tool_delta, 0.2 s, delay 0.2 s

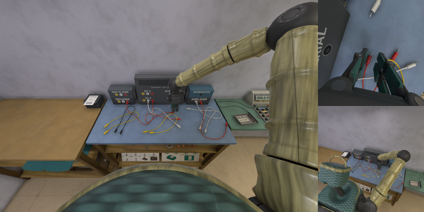R 125 624 580, 10 100 1, 13 -1 -99, 26. Base. Head 0 46. Camera 682, 0 72 70, 100 0 0

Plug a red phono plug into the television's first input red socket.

R460494524500500503500 B500500500
